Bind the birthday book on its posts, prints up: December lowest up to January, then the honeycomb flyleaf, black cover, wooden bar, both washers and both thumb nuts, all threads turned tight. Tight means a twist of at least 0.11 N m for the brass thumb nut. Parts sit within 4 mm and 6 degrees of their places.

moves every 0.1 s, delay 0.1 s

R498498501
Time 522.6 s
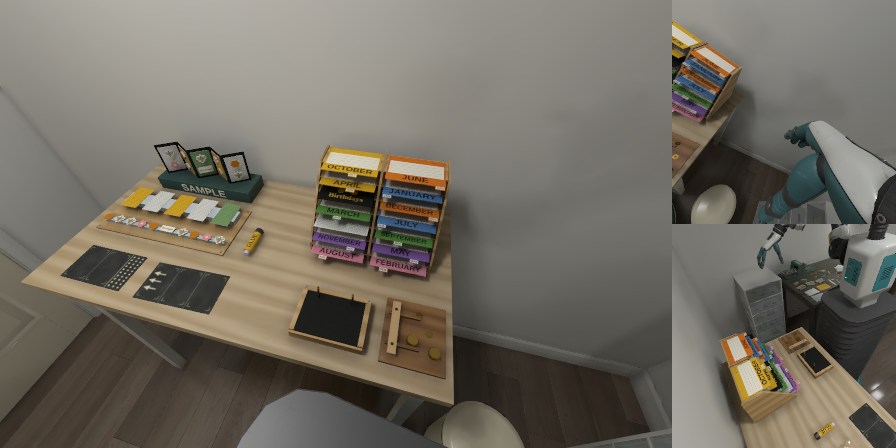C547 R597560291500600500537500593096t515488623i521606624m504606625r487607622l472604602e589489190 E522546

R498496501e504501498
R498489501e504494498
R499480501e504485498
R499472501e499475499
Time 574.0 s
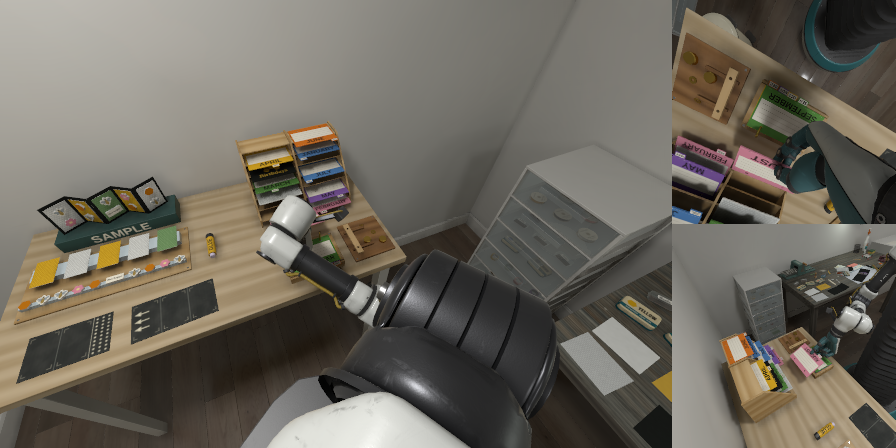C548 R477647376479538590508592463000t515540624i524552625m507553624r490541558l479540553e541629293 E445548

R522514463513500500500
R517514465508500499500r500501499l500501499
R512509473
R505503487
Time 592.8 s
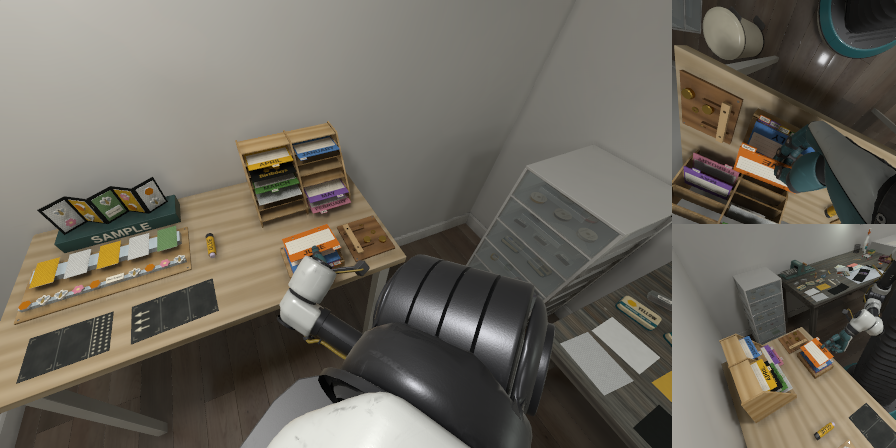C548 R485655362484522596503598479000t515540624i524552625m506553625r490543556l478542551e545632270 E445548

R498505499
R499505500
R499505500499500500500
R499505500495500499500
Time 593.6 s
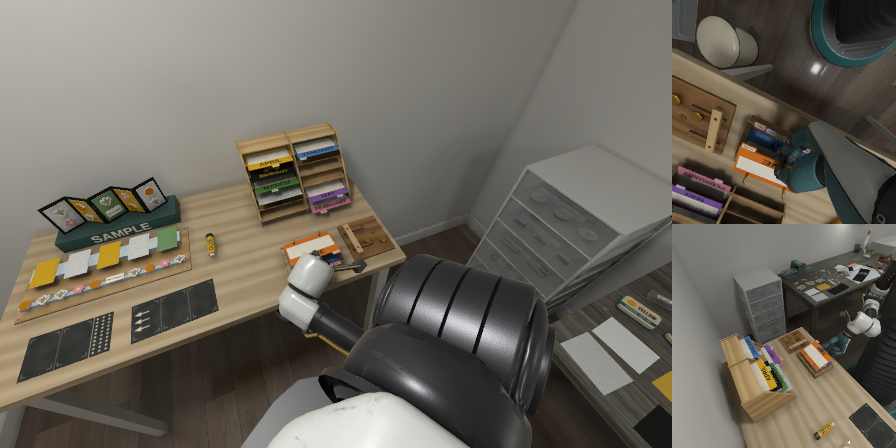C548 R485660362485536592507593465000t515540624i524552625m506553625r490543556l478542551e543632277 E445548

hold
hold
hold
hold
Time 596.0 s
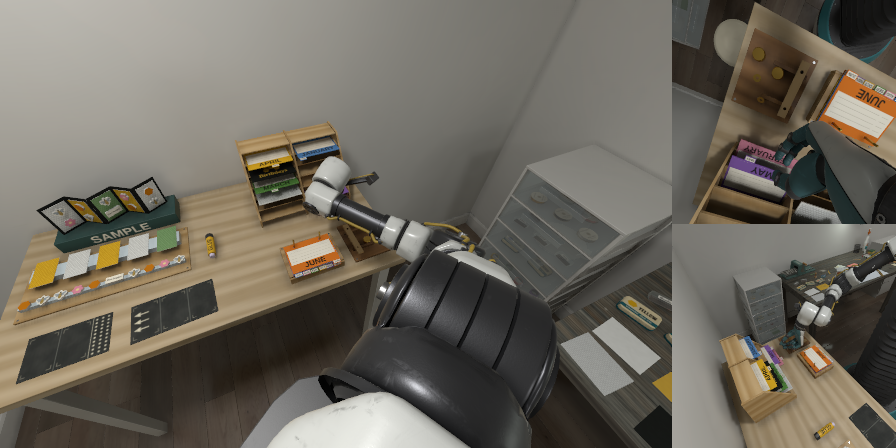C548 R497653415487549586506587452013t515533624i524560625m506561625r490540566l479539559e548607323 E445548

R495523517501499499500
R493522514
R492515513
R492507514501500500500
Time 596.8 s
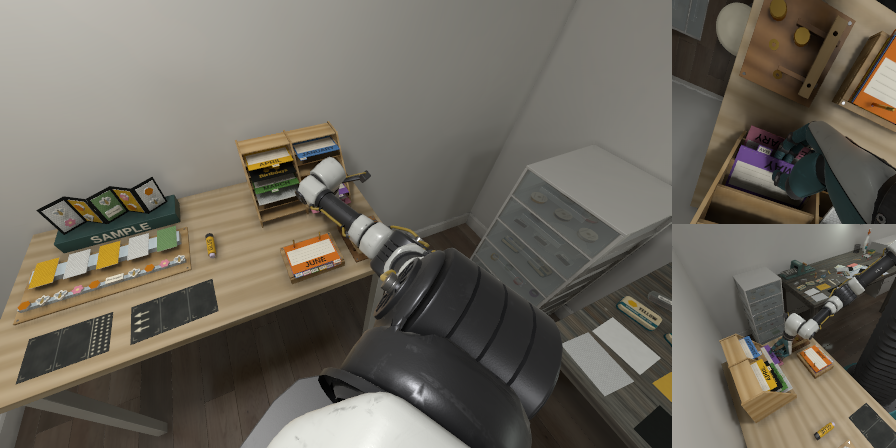C548 R493661426487548587507588453013t515533624i524560625m506561625r490540566l479539559e529612325 E445548

hold
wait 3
R501497498
hold
hold
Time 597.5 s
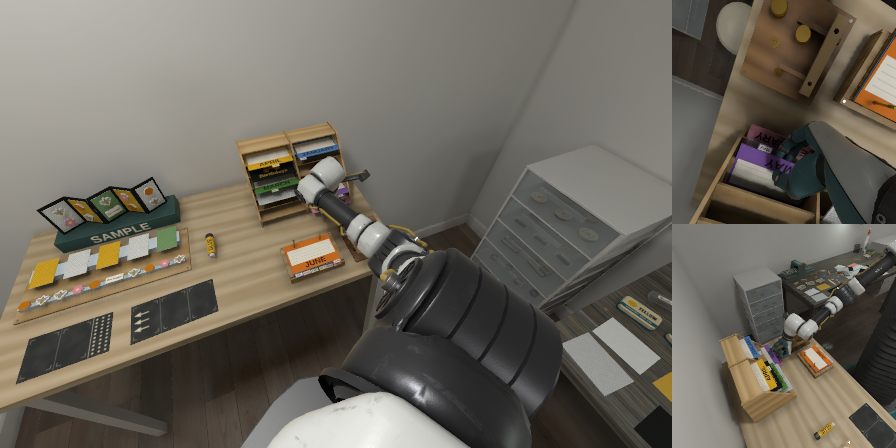C548 R493661426487548587507588453013t515533624i524560625m506561625r490540566l479539559e530612325 E445548

hold
Rt500504500i500496500m500496500
R500497499
Ri500495500
R500496499501500500500t500503500i500495500m500496500
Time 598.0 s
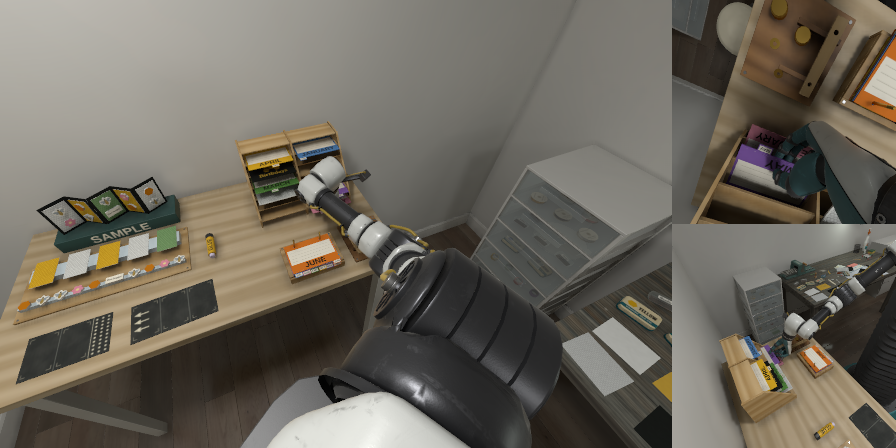C548 R494661426487548587507588453006t515536624i524557625m506557625r490540566l479539559e530612325 E445548

R500496498t500503500i500495500m500496500
R500495496t500503500i500495500m500496500
R503493491t500499500i500498500m500496500
R506491484t500504499i499498499m500499499
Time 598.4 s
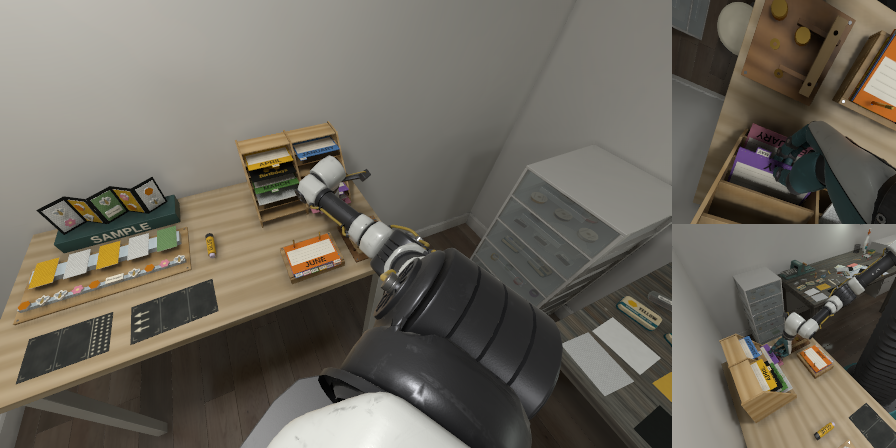C548 R494660425487547587507588454001t515537624i524553626m506554625r490540566l479539559e532612324 E445548

R511489475499500500500t501510496i498496498m500498498r500500498l500501498
R514487467t502516494i498495497m500496497r500500497l501500497
R517486460t501513495l501500497
R516485455i499494497m499494497r500500497l501501498
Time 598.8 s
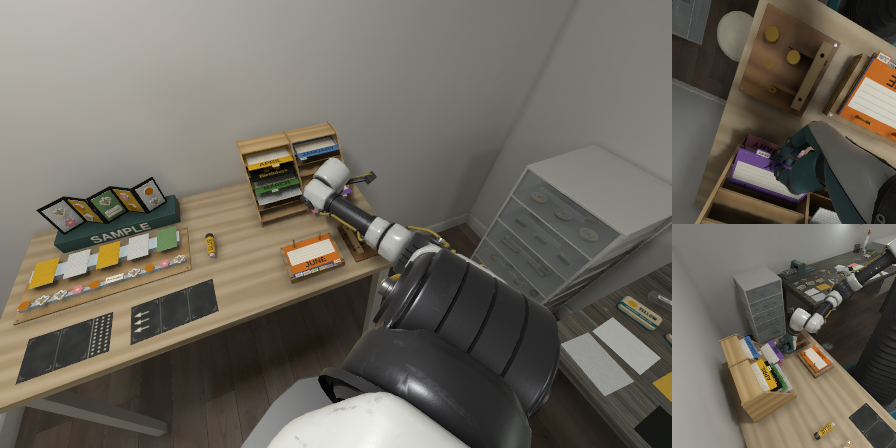C548 R498656415487548587507588453000t515540623i523552625m506553624r490540564l479539557e550608322 E445548

R501479459501502501500t501511496r500500497l501500498
R482474464503504501500i499494498l500500498
R468477466505505501500m500495498r500500497l500500498
R463486463506503501500
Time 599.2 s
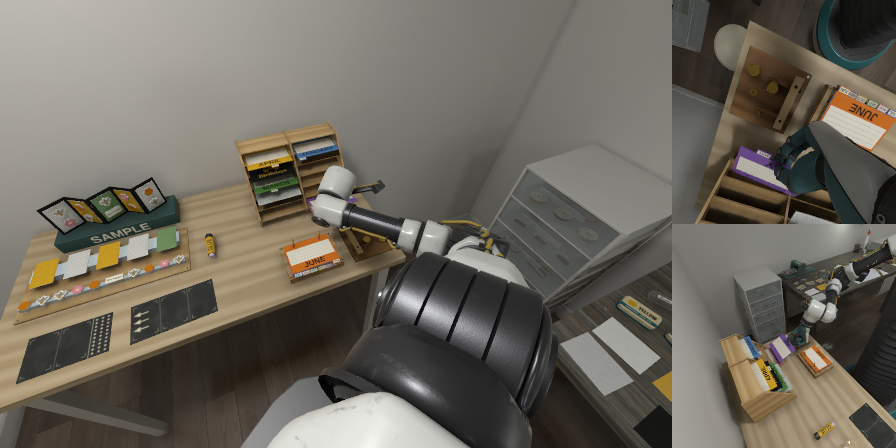C548 R496648400489545589505589455000t515540623i524552625m505553624r491540561l479539555e556607319 E445548

R466495456509498501500r500501497l500501498
R473500451511495501500
R484505449511495500500
R492508449510497499500r499501499l500501499
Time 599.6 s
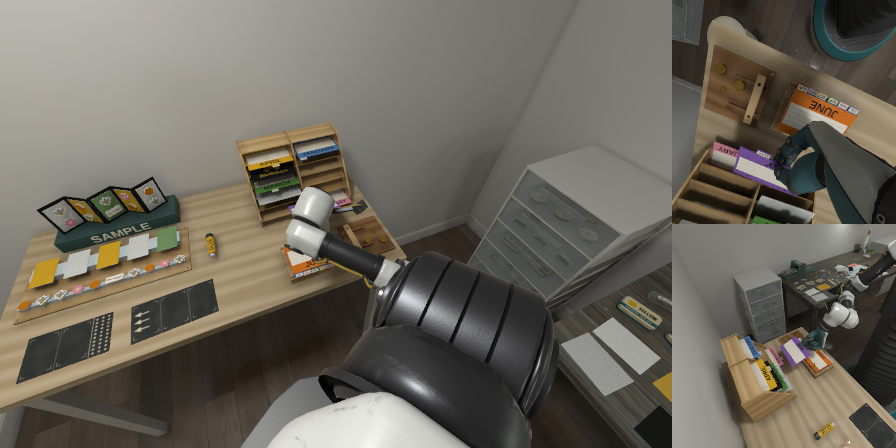C548 R485646381486533593505594468000t515540623i524552625m506553624r491541557l479541552e547625299 E445548

R498511452509499498500
R501511457507500498500
R503509467r500501499l500501499
R505506476502500499500
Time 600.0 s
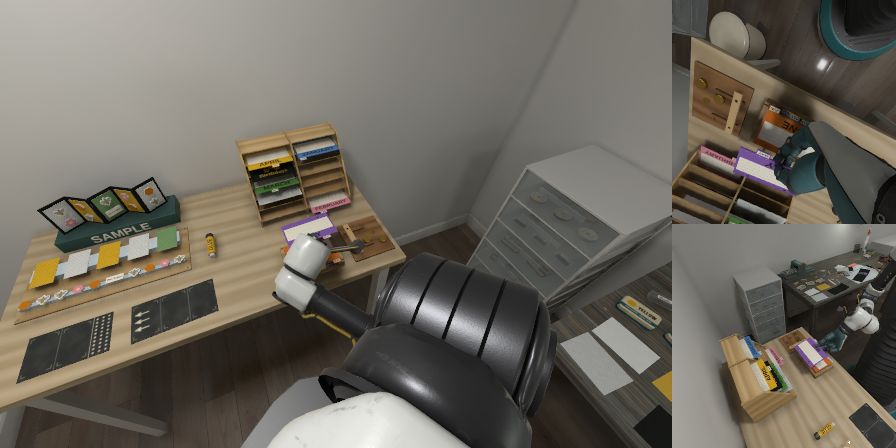C548 R484650366486525596507597476000t515540623i524552625m506553624r490542557l478541552e543632275 E445548

R504503488501500500500
hold
hold
hold
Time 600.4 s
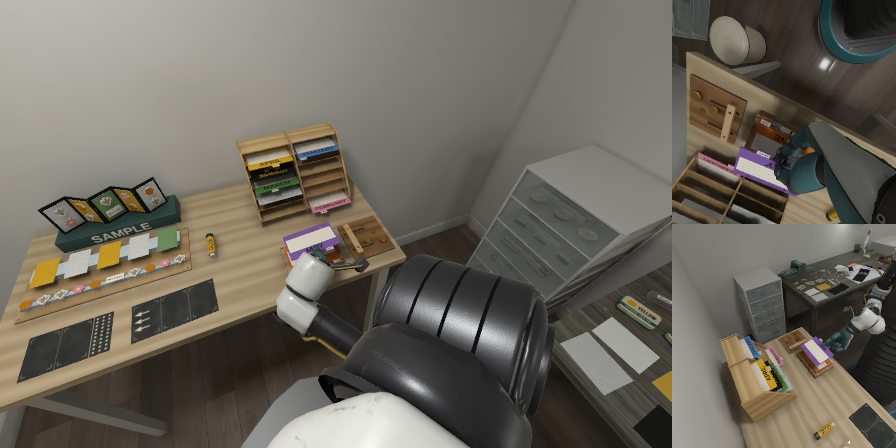C548 R486651361485524596507597477000t515540623i524552625m506553624r490542556l478542551e544632270 E445548

R498499499
R498500499
R498503499499500501500
R498505500499500502500
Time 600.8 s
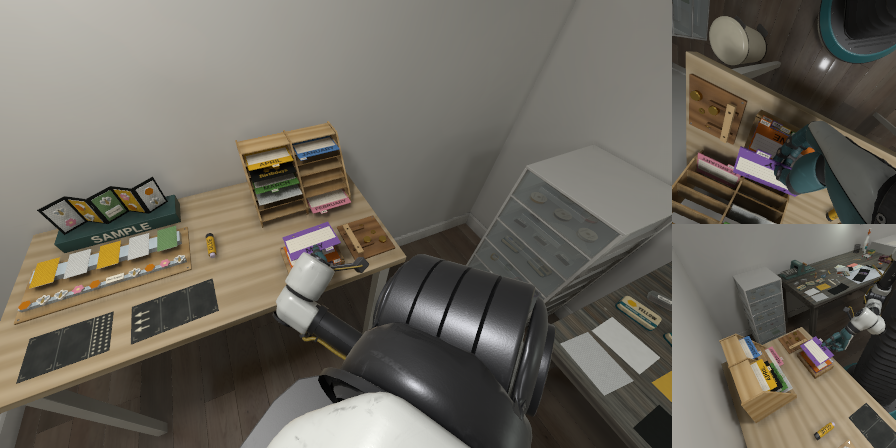C548 R486652361486524596507597477000t515540623i524552625m506553624r490542556l478542551e544632270 E445548

R498506500499500502500
R498506500
R498506499
R499506499
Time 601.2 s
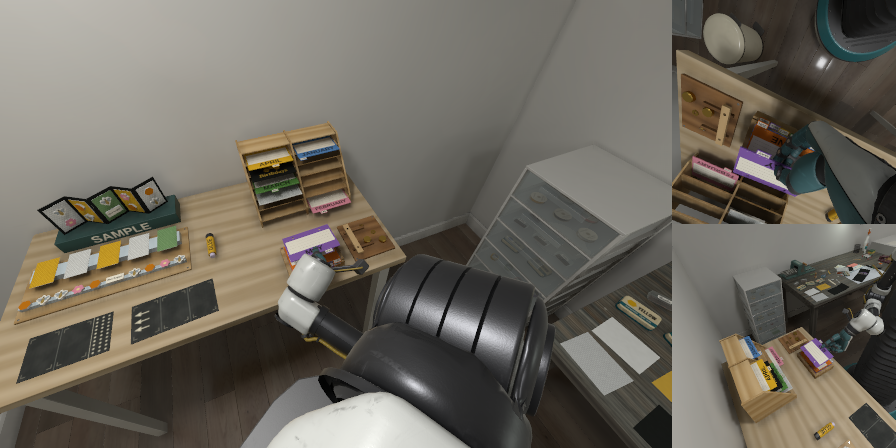C548 R485654361485525596505597476000t515540623i524552625m506553624r490542556l478542551e544632270 E445548

R499506499
R499505500498500499500
R498505500493500498500
R498504502488500496500
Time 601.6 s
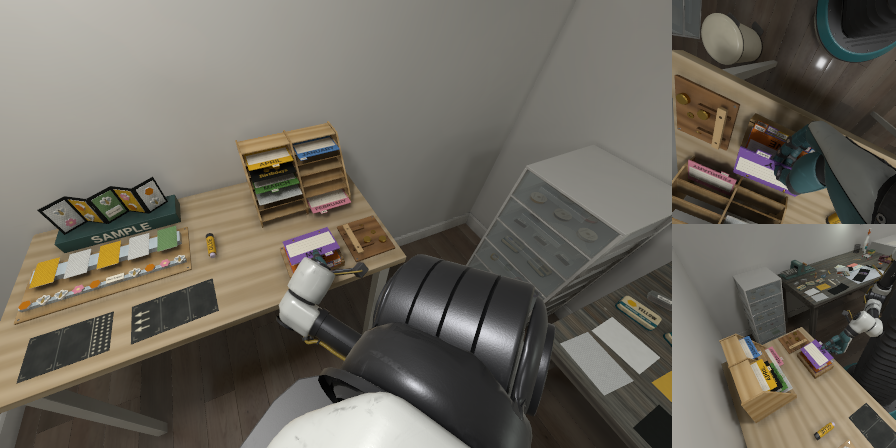C548 R485657361485527595506596474000t515540623i524552625m506553624r490542556l478542551e544632271 E445548

R498504503484500494500
R498502503485500494500
R498500501
hold
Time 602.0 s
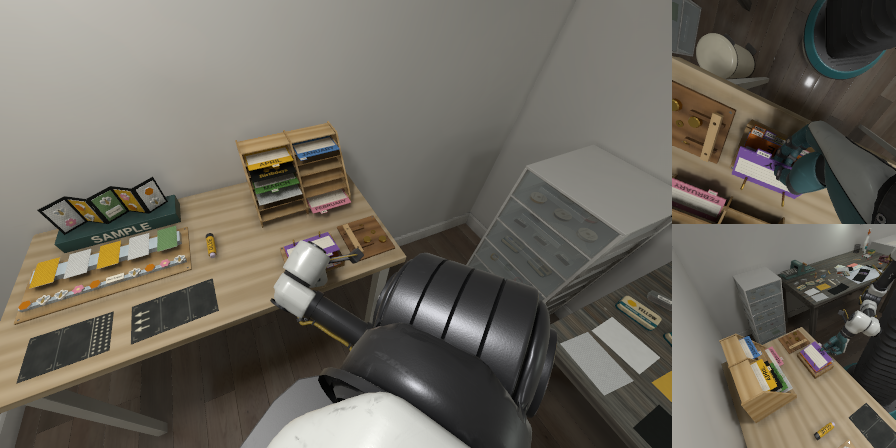C548 R485660362488545588512589456000t515540623i524552625m506553624r490542556l478542551e541632280 E445548

hold
hold
hold
hold
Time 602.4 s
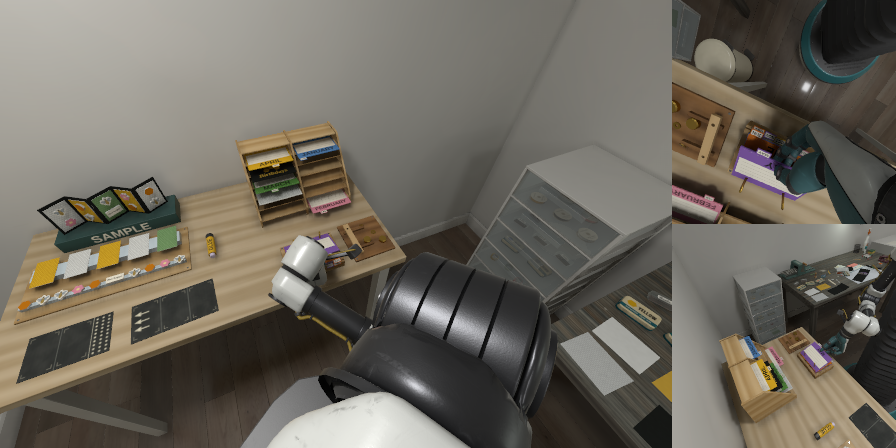C548 R485660362488546588512589456000t515540623i524552625m506553624r490542556l478542551e541632280 E445548

R498499500
R498500500
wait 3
R499499499t501506498i499497499m500497499
R500498497t500501500i500499500m500499500
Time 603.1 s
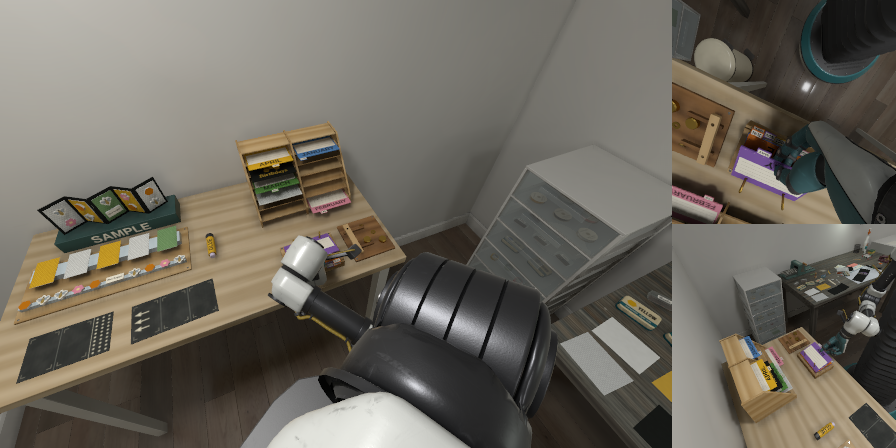C548 R485660362488546588512589456000t515540623i524552625m506553624r490542556l478542551e541632280 E445548

R501498493t500498500i500502500m500502500
R503496489t500496500i500504500m500504500
R505490485i500504500m500505500
R505480485i500503500
